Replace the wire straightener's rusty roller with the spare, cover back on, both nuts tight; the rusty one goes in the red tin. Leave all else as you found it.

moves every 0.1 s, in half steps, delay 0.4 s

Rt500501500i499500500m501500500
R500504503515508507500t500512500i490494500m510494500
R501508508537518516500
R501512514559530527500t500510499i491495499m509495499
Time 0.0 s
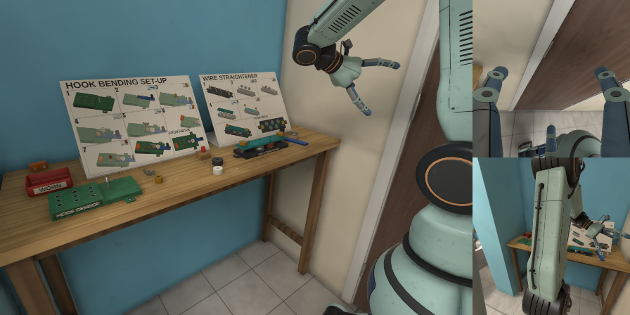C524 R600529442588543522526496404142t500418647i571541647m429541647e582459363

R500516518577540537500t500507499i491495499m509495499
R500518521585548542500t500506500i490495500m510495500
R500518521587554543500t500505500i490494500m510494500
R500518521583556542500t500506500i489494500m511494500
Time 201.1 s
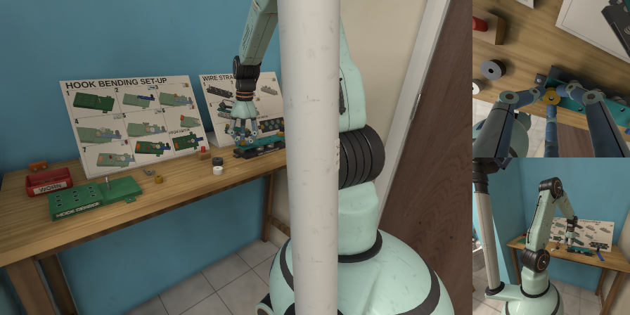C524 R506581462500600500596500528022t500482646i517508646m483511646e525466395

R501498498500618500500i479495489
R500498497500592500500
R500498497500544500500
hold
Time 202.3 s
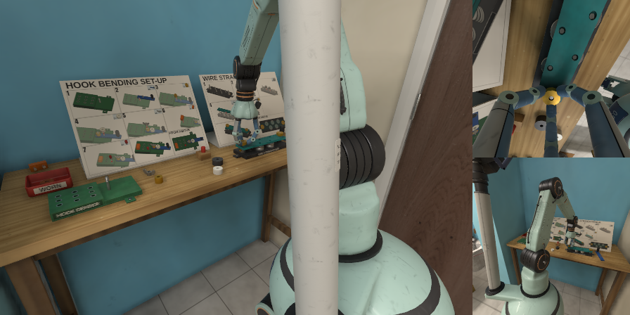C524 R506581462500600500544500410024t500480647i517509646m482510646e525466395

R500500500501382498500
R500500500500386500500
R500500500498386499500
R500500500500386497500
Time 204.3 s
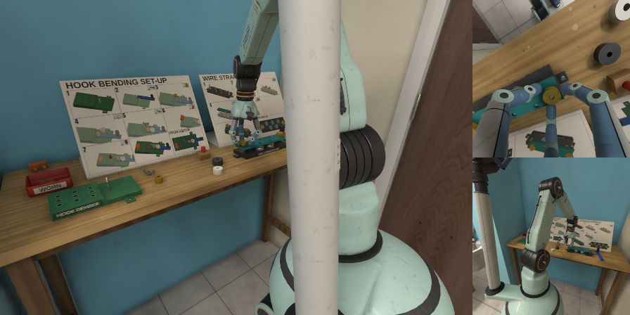C524 R506581462500600500401500513036t500474647i522513646m478513647e525466395

R500500500500384497500
R500500500500384500500
R500500500500390500500
R500500500501432498500
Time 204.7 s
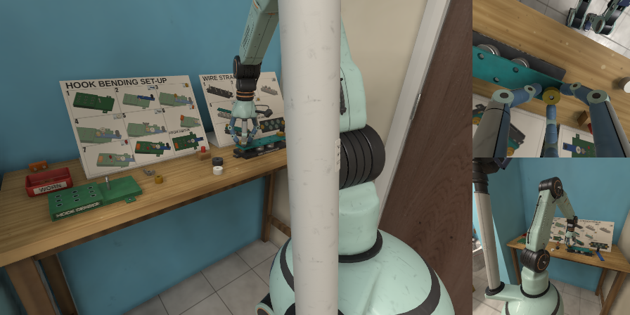C524 R506581462500600500427500432036t500474647i522513646m478513647e525466395

hold
R500500500500496500500
R500500500
hold
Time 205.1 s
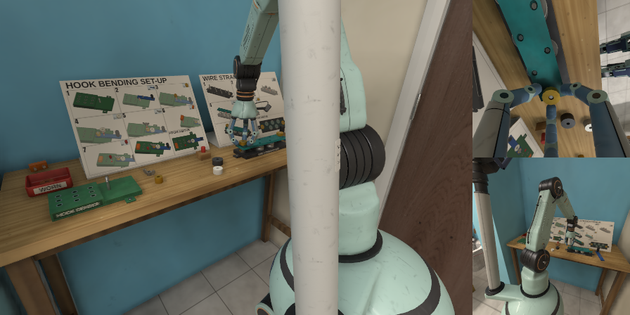C524 R506581462500600500493500400036t500474647i522513646m478513647e525466395

hold
hold
hold
R500502500
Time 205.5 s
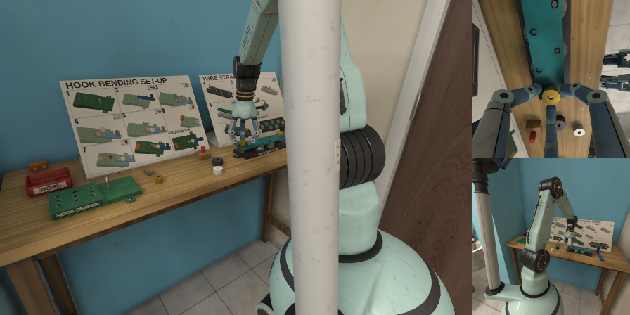C524 R506581462500600500504500400036t500474647i522513646m478513647e525466395

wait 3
Rt500506500i496498501m505497500
R500500500500502500500
R500500500500504500500t500506500i496498500m505497500
R500500500500504500500t500506499i494497499m501499499
R500500500500508500500t500501499
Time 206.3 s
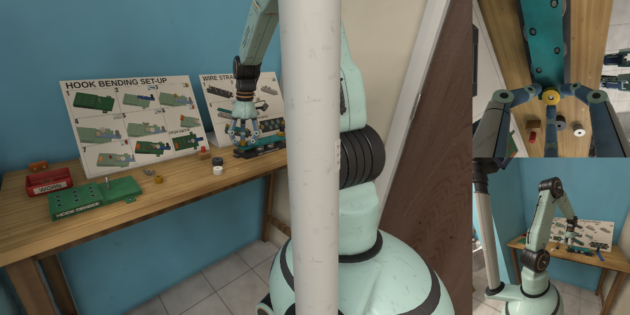C524 R506581462500600500503500400035t500474647i522513646m478513647e525466395

R500500500500520500500t500503499i498499499m503498499
R500500500500558500500t500509496i492495495m511493495
R500500500500596503500t500514494i485492492m517490492
R500500500500614503500t500514494i484491492m517490492
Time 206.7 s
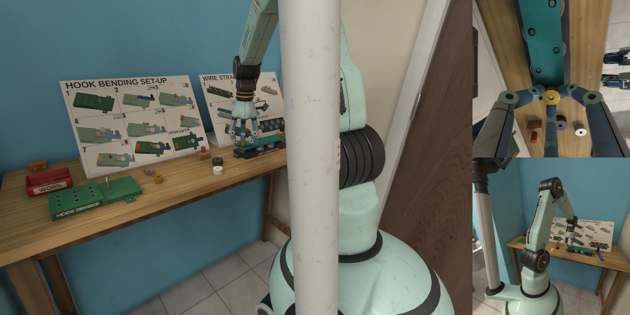C524 R506581462500600500500500400026t500480647i518510647m481511647e525466395

R500500500499616502500t500515493i482491490m518489490
R500500500499618502500t500516492i480490489m519488489
R500498500500618503500t500517492i479489488m520488488
R500498500500618503500
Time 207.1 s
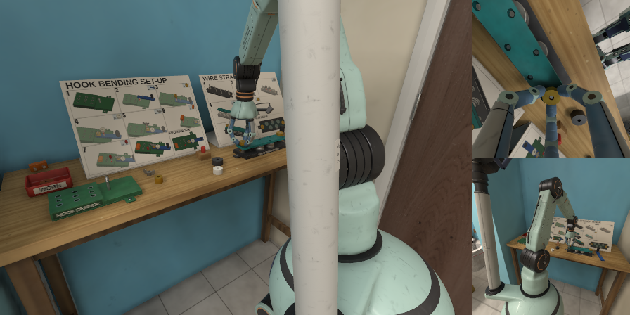C524 R506581462500600500450500413023t500481647i517509646m483510646e525466395

R500500500499616502500
R500500500499618502500
R500498500502618501500
R500498500502620501500
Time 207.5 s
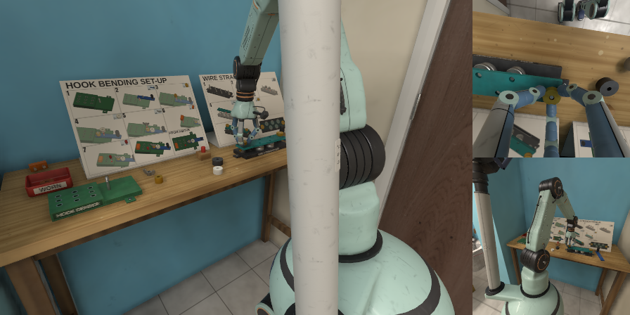C524 R506581462500600500400500495022t500481646i517509646m483510646e525466396

R500500500500618503500
R499500502500618503500
R499498502500620503500
R499498502500618503500
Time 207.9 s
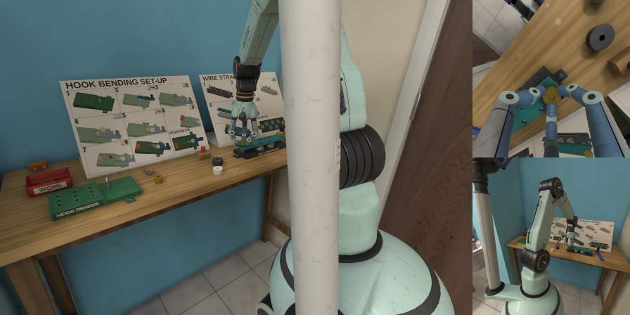C524 R506581462500600500426500567022t500481646i517509646m483510646e525466396

R499500502500618503500
R499500502502620501500
R500498503502620501500
R500498503500616503500
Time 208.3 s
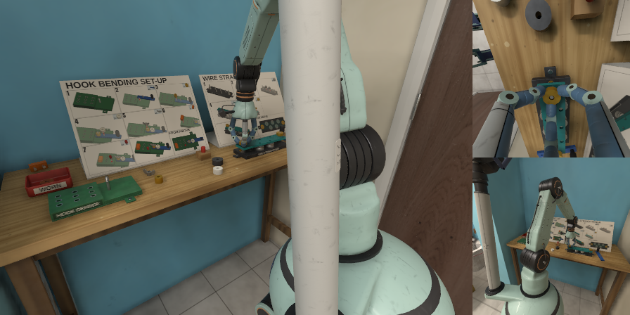C524 R506582462500600500506500600022t500481646i517509646m483510646e525466396

R502500501500618503500
R502500501502618501500
R502498501502618501500
R502498501500620503500
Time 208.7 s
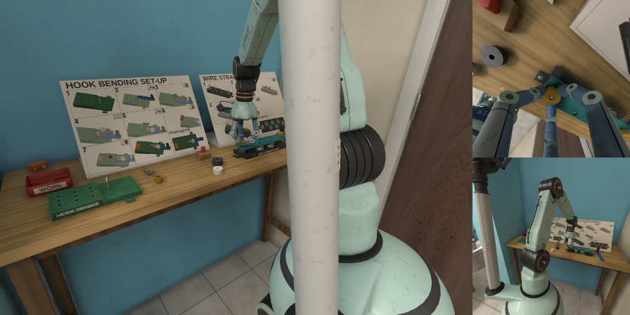C524 R506582462500600500587500549022t500481646i517509646m483510646e525466396

R502500501500618503500
R502500501500618500500
R502498501500608500500
R502498501500568500500
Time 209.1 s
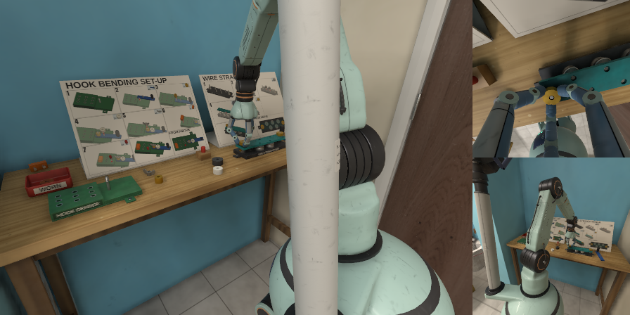C524 R506582462500600500593500462022t500481646i517509646m483510646e525466395

R503498500500526500500
hold
hold
R503498500500498500500t500513494i484492491m515492492
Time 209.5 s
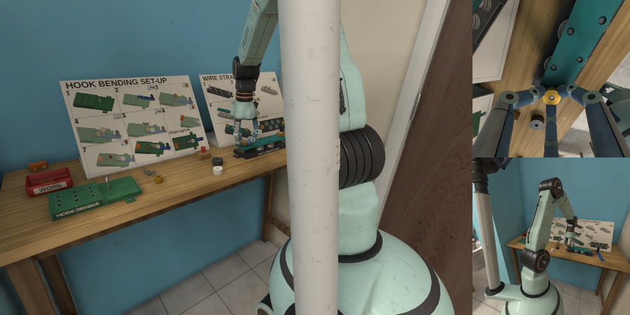C524 R506582462500600500546500411022t500481646i517510646m483510646e525466396

R503498500500494500500t500504499i494497498m505497498
R503498500500478500500t500499500i501500500m499500500
R501500498500456500500t500497500i503501500m498501500
R500500500501426498500t500495500i505502500m497503500
R500500500500402497500t500494500i506503500m497504500
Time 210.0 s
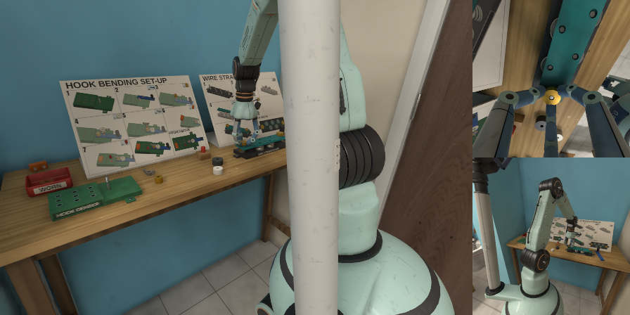C524 R506582462500600500542500409023t500481647i517510646m483510646e525466396

R500500500500390497500t500496500i503502500
R500500500498388499500m499501500
R500500500500388500500
R500500500501386498500
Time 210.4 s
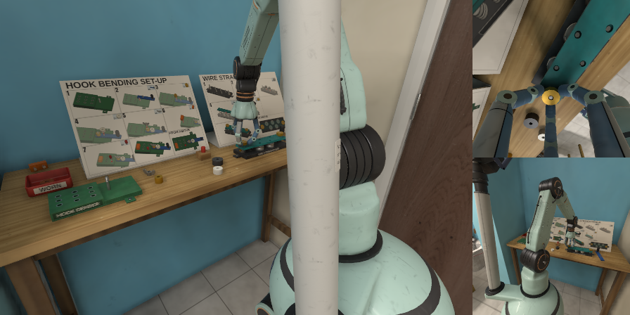C524 R506581462500600500576500434031t500476647i520512647m479511647e525466395

R500500500500388497500
R500500500500390497500
R500500500498390499500
R500500500498388499500
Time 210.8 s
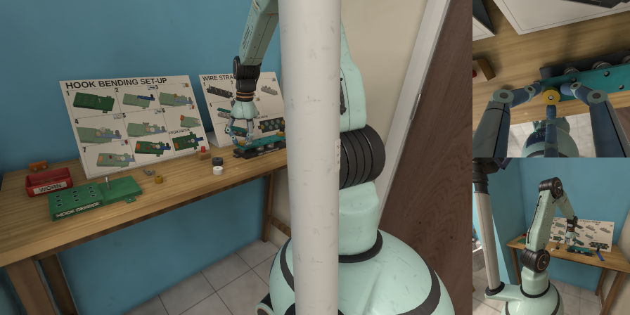C524 R506582462500600500599500514037t500473647i523513647m477513647e525466395

R500500500501388498500
R500500500501386498500
R500500500498388499500
R500500500498390499500
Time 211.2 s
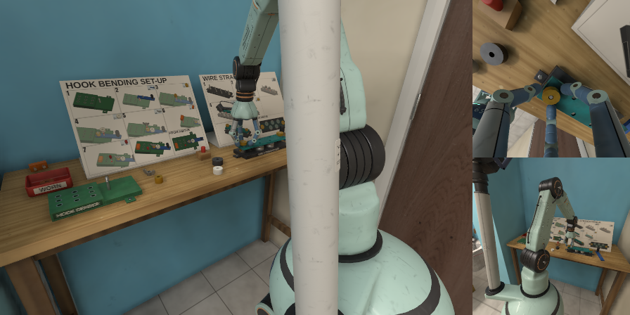C524 R506581462500600500556500583037t500473647i523513647m477513647e525466396

R500500500500388497500
R500500500500388497500
R500500500501388498500
R500500500501390498500
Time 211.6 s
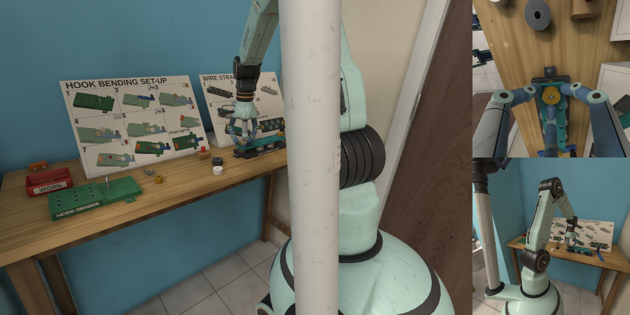C524 R506581462500600500485500599037t500473647i523513647m477513647e525466396

R500500500500390497500
R500500500500390497500
R500500500498390499500
R500500500498396499500
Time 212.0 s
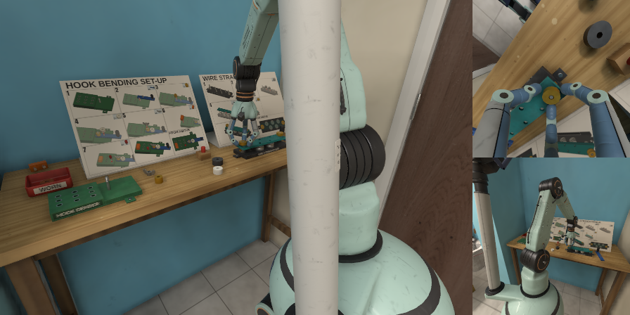C524 R506582462500600500410500544037t500473647i523513647m477513647e525466395

R500500500501436498500
R500500500501476498500
R500500500500496500500
hold
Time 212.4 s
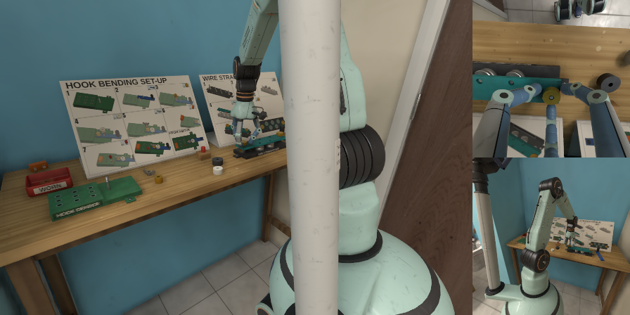C524 R506581462500600500407500463037t500473647i523513647m477513647e525466396

hold
Rt500506500i496498500m505497500
R500500500500502500500
R500500500500504500500t500506500i496498500m505497500
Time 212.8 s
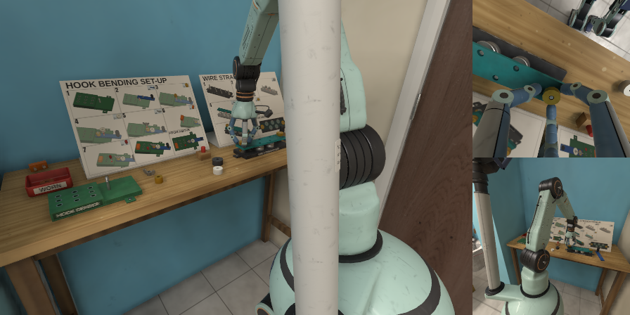C524 R506582462500600500416500446037t500473647i523513647m477513647e525466396

R500500500500506500500t500506500i496497500
R500500500500508500500t500506499i496497500m501499499
R500500500500518500500t500504498i496498498m506497497
R498500499500554500500t500509495i489494494m513492493
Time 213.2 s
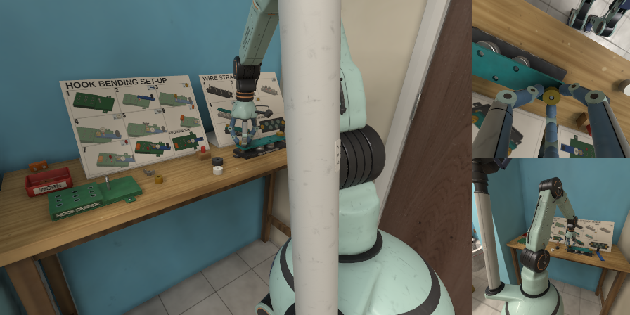C524 R506582462500600500415500447027t500479647i519511647m481511647e525466396

R498500499500588503500t500512494i485492492m517490492
R501500498500604503500t500513494i484492492m516490492
R501500498499608502500t500515493i482492491m517490491
R498500499499610502500t500516492i480490489m519489489
